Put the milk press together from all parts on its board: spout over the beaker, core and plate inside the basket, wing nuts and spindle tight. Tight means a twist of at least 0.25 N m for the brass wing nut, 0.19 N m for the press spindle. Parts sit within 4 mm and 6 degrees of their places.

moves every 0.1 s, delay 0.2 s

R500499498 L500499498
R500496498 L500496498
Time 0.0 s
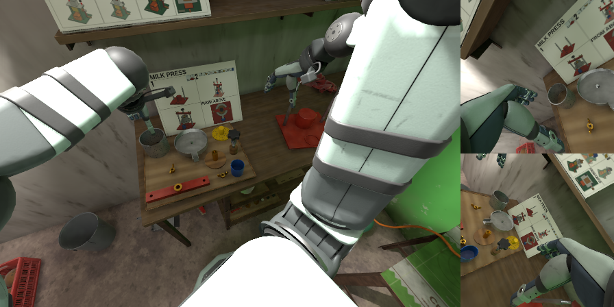C553 R538571361500600500435500576081t513490603i518589604m503590605r489590602e534498286 L437584345499600500565501424080t513510603i518411604m503411605r489410602e444528260 E460553

R500489498e500491502 L500489498e501492501
R500481498e500482502 L500481498e500483501
R500476498e500477502 L500476498e501478501
R500475498e500478501 L500476498e501479501
R500478498e500479502 L500479498e501480501
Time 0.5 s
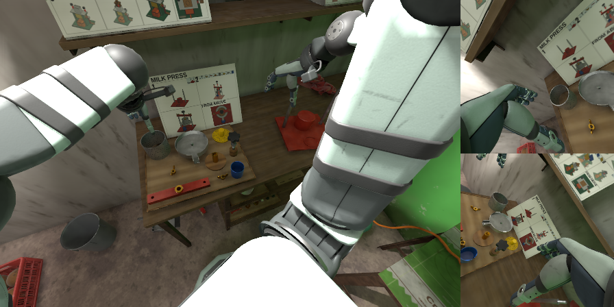C553 R538570361500600500435500576081t513490603i518589604m503590605r489590602e534499286 L437583345499600500565501424080t513510603i518411604m503411605r489410602e445529260 E460553

R500485499e500483504 L500485498e499485502
Le499494502
hold
hold
hold
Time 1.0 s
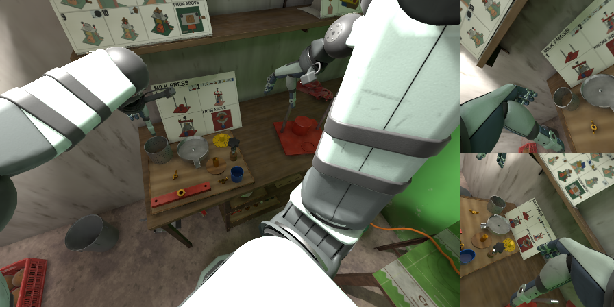C553 R538571361500600500435500576081t513490603i518589604m503590605r489590602e534498286 L437584345499600500565500424080t513510603i518411604m503411605r489410602e444528260 E460553

R500498497
hold
Le496508504
Le492513507
Le492515508
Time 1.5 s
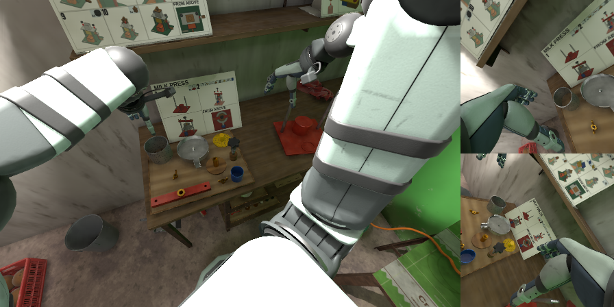C553 R538571361500600500435500576081t513490603i518589604m503590605r489590602e533498286 L437583345499600500565501424080t513510603i518411604m503411605r489410602e443529261 E460553

L499500498e493515508
Le494516507
L500500497e496514507
Le498510505
hold
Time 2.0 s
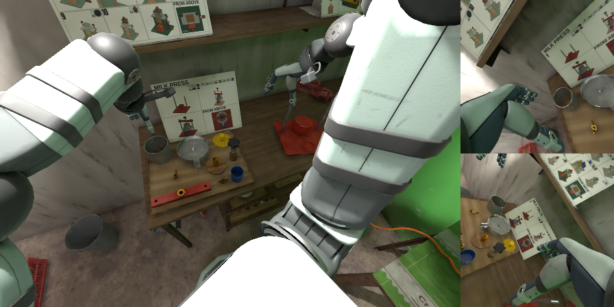C553 R538571361500600500435500576081t513490603i518589604m503590605r489590602e534498286 L437583345499600500565501424080t513510603i518411604m503411605r489410602e439536264 E460553

hold
hold
B500498497
B500494490
B499489480
B498483470
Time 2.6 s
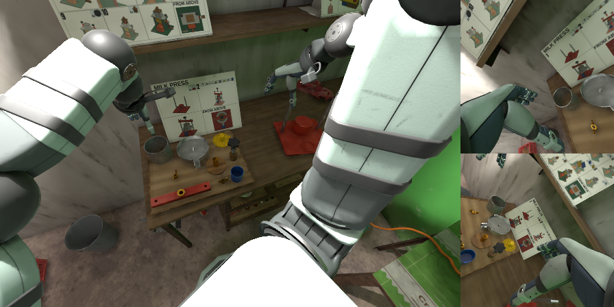C553 R539571361500600500435500576081t513490603i518589604m503590605r489590602e535498287 L437584345499600500565501424080t513510603i518411604m503411605r489410602e440537265 E460553

B497478460
B497472451
B496468442
B496464435
B495461429
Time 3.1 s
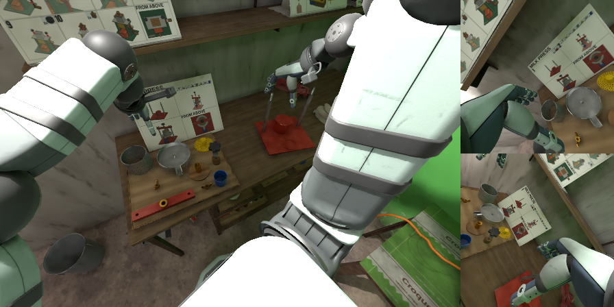C553 R539571361500600500435500576081t513490603i518589604m503590605r489590602e535498286 L437584345499600500565501424080t513510603i518411604m503411605r489410602e440537265 E460553

B494457425
B493455420
R502499498 B494454418
B493453415
B493453416
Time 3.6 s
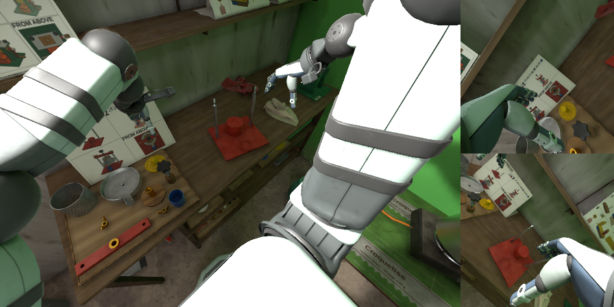C553 R539571361500600500435500576081t513490603i518589604m503590605r489590602e534498286 L437584345499600500565501424080t513510603i518411604m503411605r489410602e440537264 E460553

B493455418
B494456420
B494458424
B495461430
B496464436
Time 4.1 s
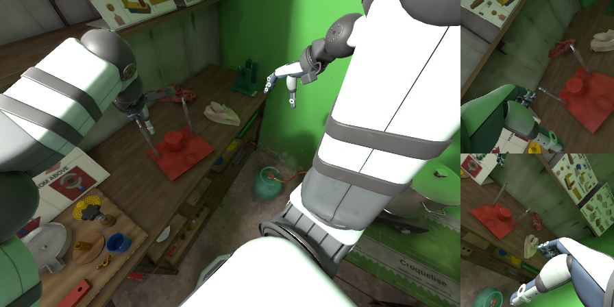C553 R538571360500600500435500576081t513490603i518589604m503590605r489590602e537498286 L437583345499600500565501424080t513510603i518411604m503411605r489410602e442537267 E460553

B496468444
B497473452
B497478460
B498484470
B499490481
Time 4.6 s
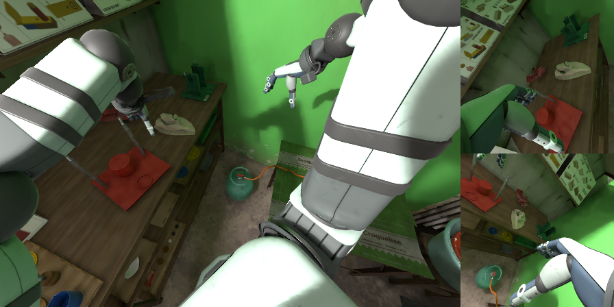C553 R538571360500600500435500576081t513490603i518589604m503590605r489590602e532498285 L436584345499600500565501424080t513510603i518411604m503411605r489410602e438537264 E460553

B500495491
hold
hold
hold
hold
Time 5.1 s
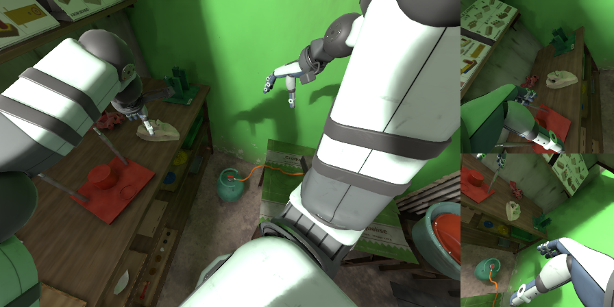C553 R538571361500600500435500576081t513490603i518589604m503590605r489590602e533498286 L436584345499600500565501424080t513510603i518411604m503411605r489410602e439537264 E460553

hold
hold
hold
hold
hold
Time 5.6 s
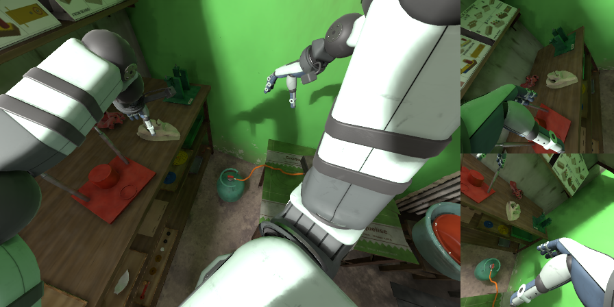C553 R538571361500600500435500576081t513490603i518589604m503590605r489590602e533498286 L437584345499600500565501424080t513510603i518411604m503411605r489410602e439537264 E460553

hold
E504499
E521497
E549494
E583490
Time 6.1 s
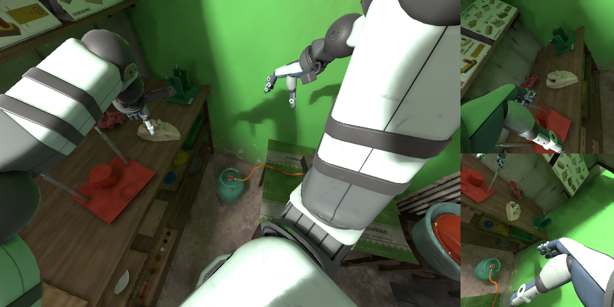C553 R541571360500600500437500577081t513490603i518589604m503590605r489590602e535498285 L439584346499600500563501423080t513510603i518411604m503411605r489410602e440537266 E461553

E614487
E638484
E653482
E659481
E653482
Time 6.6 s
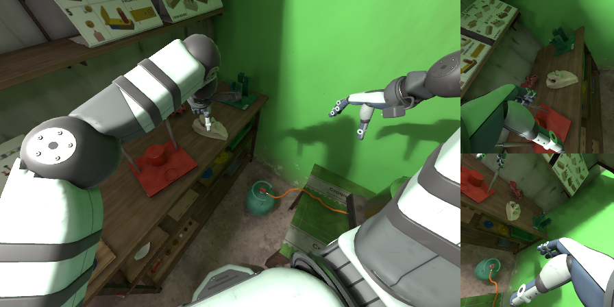C549 R604572317500600500489500599081t513490603i518589604m503590605r489590602e558499258 L511585361499600501511501401080t513510603i518411604m503411605r489410602e467538293 E494549

E636484
E610487
E577490
hold
hold
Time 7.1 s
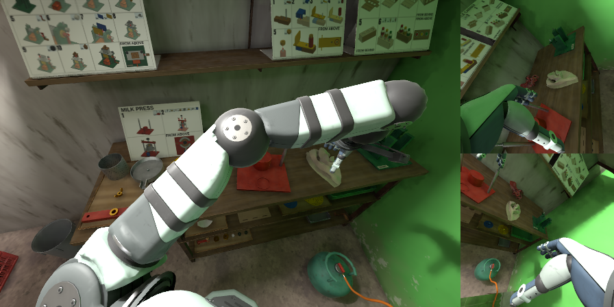C544 R634574232500600500555500584081t513490603i518589604m503590605r489590602e561501216 L591586325500600501445501416080t513510603i518411604m503411605r489410602e514540300 E533544

hold
hold
hold
hold
hold
R498501505501499499500 L492501502t500498501i500502501m500503500r500503500
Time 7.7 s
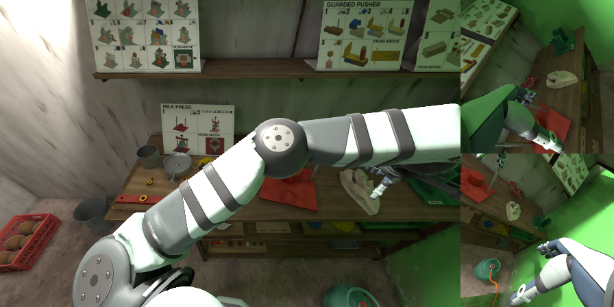C544 R634574223500600500560500580081t513490603i518589604m503590605r489590602e560501211 L597587319500600501440501420080t513510603i518411604m503411605r489410602e519540299 E537544

R498504512501497499500e508503510 L485504505t500496501i500505501m500505500r500505500e488494514
R498508524502493499500e514507521 L473509510t500496501m500505500r500505500e476488524
R499512535503490498500e517508523 L463514515500499500500t500495500i500504500m500505500r500505500e467485528
R499515544504488497500e517509519 L454518519t500489502i500505501m500502500r500503500e461484529
R498517547505487497500 L451518519500499500500t500499500i500501500r500501500e458483525
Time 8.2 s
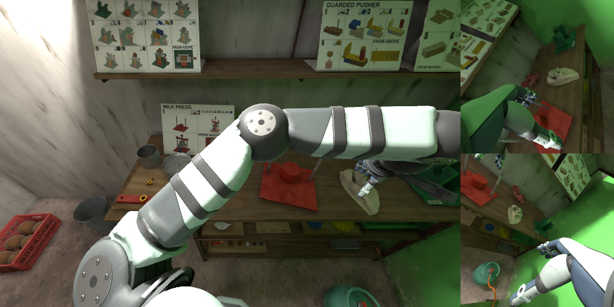C544 R634578232502600503553497585081t513490603i518589604m503590605r489590602e564503218 L587590323500600502440501420076t513506604i518417605m503416605r490416602e509535309 E537544

R499518548506487497500 L449519518t500501500m500501500e457484521
R499518548506487498500 L449519518500499500500e458491521
R500518549506487498500 L449520519e459501524
R500518550506486498500 L449520520e458507525
R499518550506486498500 L449520521500499500500e458511523
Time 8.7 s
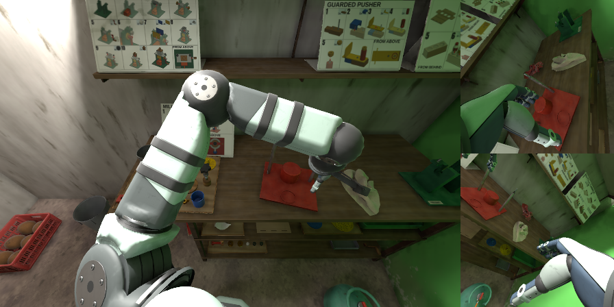C544 R635588261504599514529486595081t513490603i518589604m503590605r489590602e574509226 L559602334500600502442501419073t513503605i518418605m503418605r490417602e487530321 E537544

R499518549506486498500 L449520520
R500518549507487499500 L448520520500499501500
R500517548507487499500 L449519519500499501500
R500518548506487500500 L449519519500499500500
R501518548506487500500 L449519519500499500500
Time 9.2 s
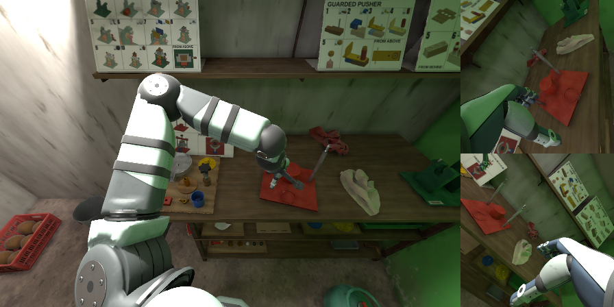C544 R636598287501597525504475597081t513490603i518589604m503590605r489590602e587519233 L533613343500600501443501418073t513503605i518418605m503418605r490417602e463536330 E537544

R501518549506487500500 L449520519e447529505
R501518549506486500500 L449520518500499500500e445533500
R501519549506486500500 L448521516e445533493
R500518546506487501500 L450519514500499500500e447535488
R500514538506490501500e524558504 L455516510e453535485
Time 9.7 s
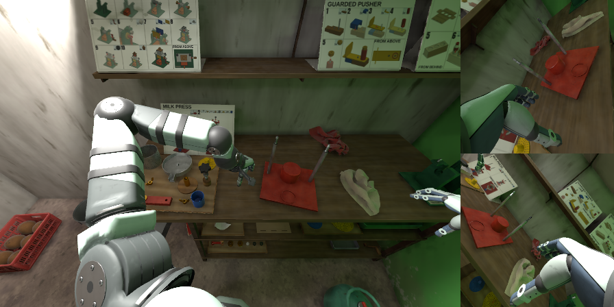C544 R636608314493594533480466592081t513490603i518589604m503590605r489590602e601540240 L507624353501600501444501417073t513503605i518418605m503418605r490417602e433550330 E537544

R501511529505492501500e519558499 L461514506500499501500
R501508524504493500500e515563500 L463513504
R501506518503495500500e506560503 L457516502501499500500
R502504510e500546505 L450520498500498500500
R501501504502499500500 L447523493e463554453
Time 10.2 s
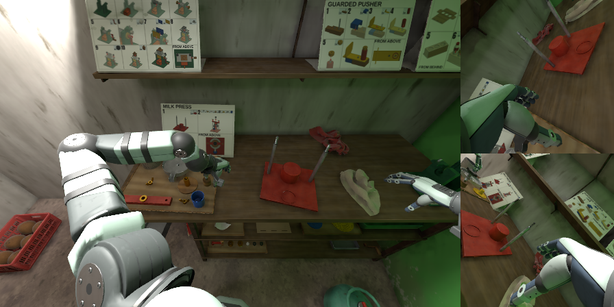C544 R636614329486592537469460586081t513490603i518589604m503590605r489590602e609570242 L485632356500600502445502416073t513503605i518418605m503418605r490417602e409570318 E537544

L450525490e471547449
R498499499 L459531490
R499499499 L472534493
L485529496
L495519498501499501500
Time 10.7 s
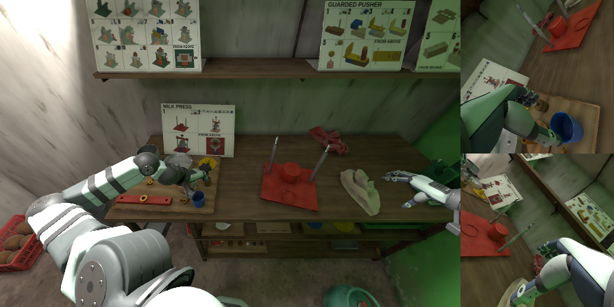C544 R637614330486591538468459586081t513490603i518589604m503590605r489590602e609577243 L466648353501600501446501416073t513503605i518418605m503418605r490417602e397593294 E537544

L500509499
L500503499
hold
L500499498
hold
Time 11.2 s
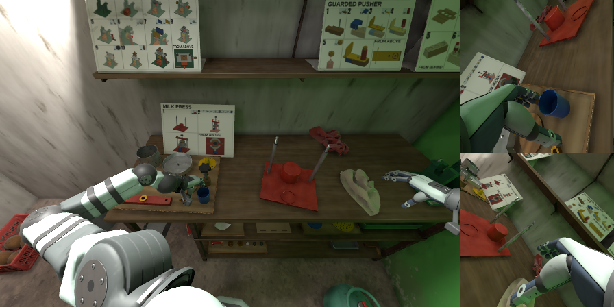C544 R637614330486591538468459586081t513490603i518589604m503590605r489590602e609577243 L465651353500600502447501415073t513503605i518418605m503418605r490417602e396595291 E537544

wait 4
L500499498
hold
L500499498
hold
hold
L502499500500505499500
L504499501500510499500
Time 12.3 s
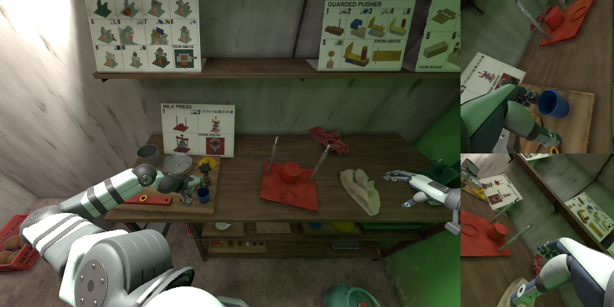C544 R637614330486591538468459586081t513490603i518589604m503590605r489590602e609577243 L465651352500600502447501415073t513503605i518418605m503418605r490417602e396595291 E537544

L505498502500513500500
L506499503500516500500
L507499504500517500500
L508499503500517500500
L508499503500517500500e505495514
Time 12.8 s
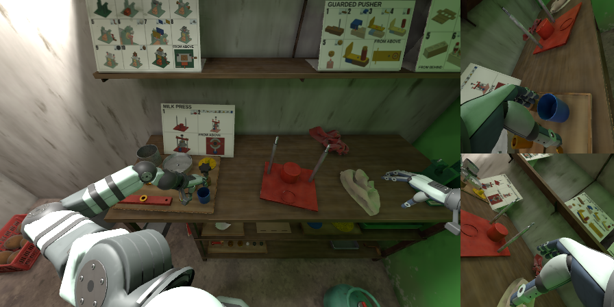C544 R637614330486591538468459586081t513490603i518589604m503590605r489590602e609577243 L468651354501600501428501430073t513503605i518418605m503418605r490417602e397593295 E537544

L507499503500516500500e505494514
L506498502501513500500
L504499501500510500500
L502499500500507500500
L501499500
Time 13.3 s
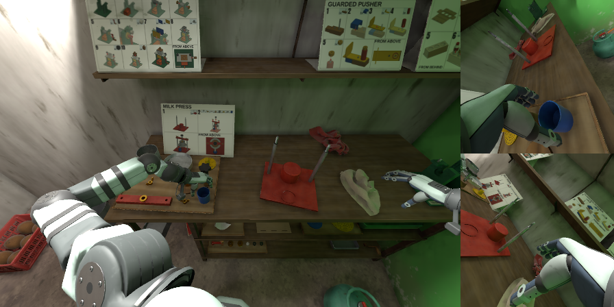C544 R637614330486591538468459586081t513490603i518589604m503590605r489590602e609577242 L471651356501600502414501450073t513503605i518418605m503418605r490417602e399589301 E537544

hold
L500499498500500499500
L500499498
L500499499500500500500
hold
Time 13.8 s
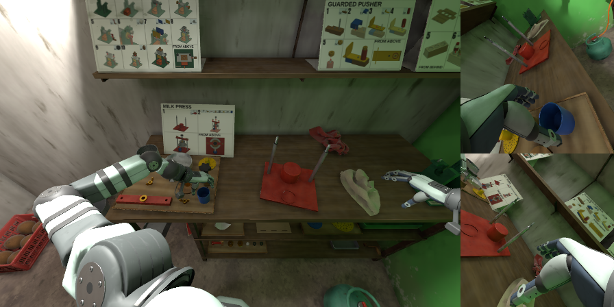C544 R637614330486591538468459586081t513490603i518589604m503590605r489590602e609577242 L472651356502600501411502454073t513503605i518418605m503418605r490417602e399589301 E537544

hold
L500504498
L500509498
L499515499
L499519499500500501500
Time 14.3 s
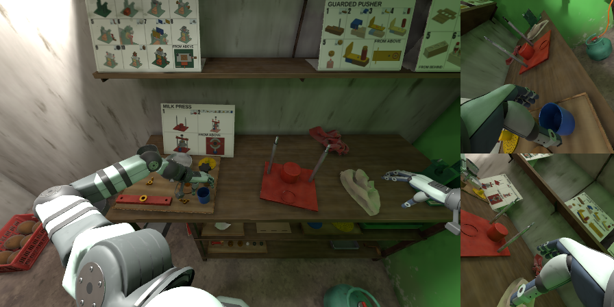C544 R637614330486591538468459586081t513490603i518589604m503590605r489590602e609577242 L472653356501600501411502454073t513503605i518418605m503418605r490417602e399589302 E537544

L499516498
L500510499
L500505499
L500502498
L500500498
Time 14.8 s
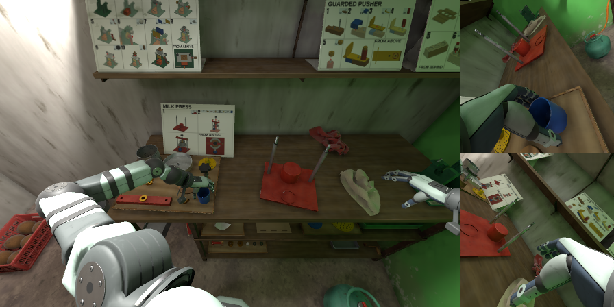C544 R637614330486591538468459586081t513490603i518589604m503590605r489590602e609577242 L472660356500600501411501454073t513503605i518418605m503418605r490417602e400588304 E537544

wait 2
Lt500499500i500502500m500502500r500502500
Lt500496500i500505500m500505500r500505500
Lm500505500r500505500
Lt500496500i500505500m500505500r500505500
Lt500497500i500505500m500505500r500505500
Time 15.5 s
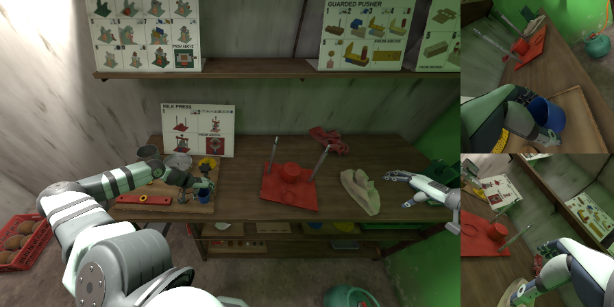C544 R637614330486591538468459586081t513490603i518589604m503590605r489590602e609577242 L472661356500600501411501454066t513500605i518422605m504422605r490421602e400588304 E537544

Lt500497500i500505500m500505500r500505500
Lt500497500i500505500m500505500r500505500
Lt500497500i500505500m500505500r500505500
Lt500497500i500505500m500505500r500505500
Lt499500500i500505500m500505500r500505500
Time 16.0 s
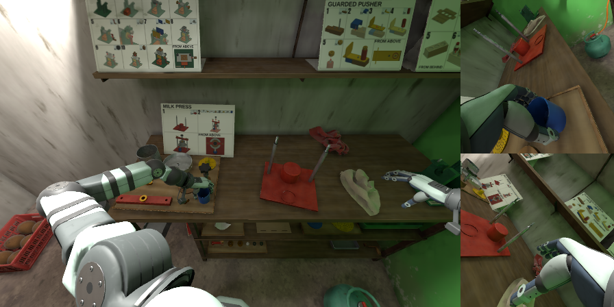C544 R637614330486591538468459586081t513490603i518589604m503590605r489590602e609577242 L472661356500600501411501454054t513496605i518429605m504429605r490428602e400588304 E537544

Lt500498500i500501500m500501500r500505500
Lt500490500i500503500m500501500
Lt501482499i500506499m500502499
Lt501482499i500508499m500504499
Lt501482499i500511499m500507499r500501500
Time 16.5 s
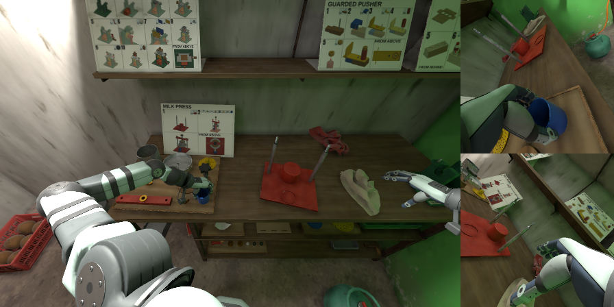C544 R637614330486591538468459586081t513490603i518589604m503590605r489590602e609577242 L472661356500600501411501454051t513494605i518431605m503430605r490435602e400588304 E537544

Li499512499m500508499r500503500
Lt501483498
hold
hold
L500493499
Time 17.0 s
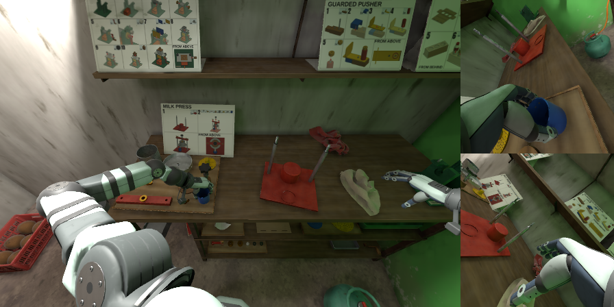C544 R637614330486591538468459586081t513490603i518589604m503590605r489590602e609577242 L472661356500600501411501454050t513494605i517432605m503431605r490436602e400588304 E537544

L501487499
L504484499
L510484499
L524487500500499500500
L538490501500498500500
